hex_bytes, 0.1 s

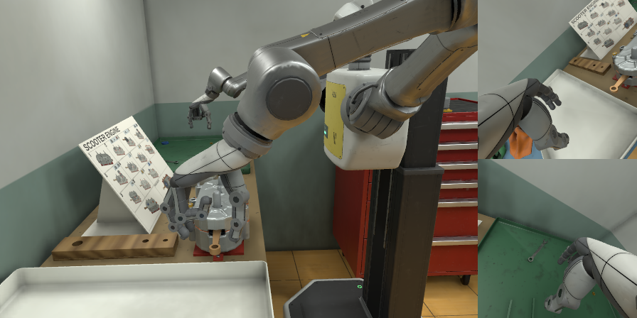R -185 290 1459, 0 100 -1, -88 0 47, 50, tips 11 6 134, 16 96 135, 7 47 80, -10 44 71. L -51 241 435, 0 100 0, 97 0 -26, 58, tips 13 -14 134, 26 -88 135, 7 -88 135, -11 -44 71. Base. Camera 1243, -1 30 96, 100 4 0

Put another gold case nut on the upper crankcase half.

6C28067FA7FC8078C98688008008008008008008008008008008008008008008008008008006F1800800800800800800800800800800800800800800800
